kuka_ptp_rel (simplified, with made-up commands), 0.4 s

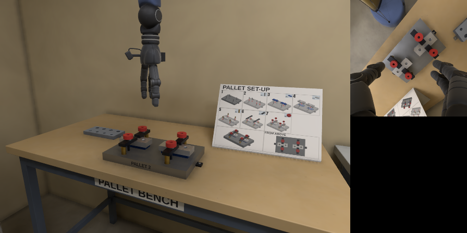R joints 106 66 -111 130 -81 1 131, 555 -383 1107, 0 0 -100, 92 38 0, 119, tips 0 -72 177, 15 70 178, -15 70 178. Torso joints 868. Base. Camera -187 -543 1239, 96 10 -26, 10 -99 1

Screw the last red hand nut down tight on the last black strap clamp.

END
